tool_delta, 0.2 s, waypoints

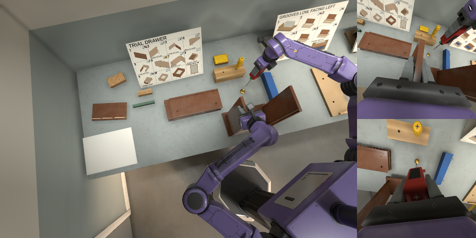R 391 904 478, -1 100 1, 84 0 55, 46. L 280 851 259, -10 71 70, 96 -10 24, 19. Base. Camera 2008, -1 97 24, 100 1 0

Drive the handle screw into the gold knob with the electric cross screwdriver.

R498500498500500500490 L514541518496500497481 B500500500
